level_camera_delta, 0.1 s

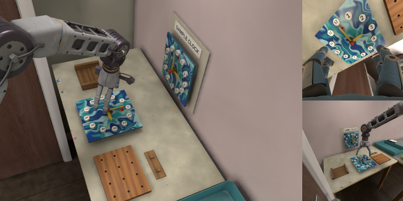R -114 783 745, -14 99 4, -22 0 -97, 121, tips 18 -70 148, 18 68 148, -18 68 148, -18 -67 148. Base. Camera 1723, 5 73 68, 100 -7 0

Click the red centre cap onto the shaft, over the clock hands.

R536467486500500500505t500497499i500505498m500506498r500493498 B500500500
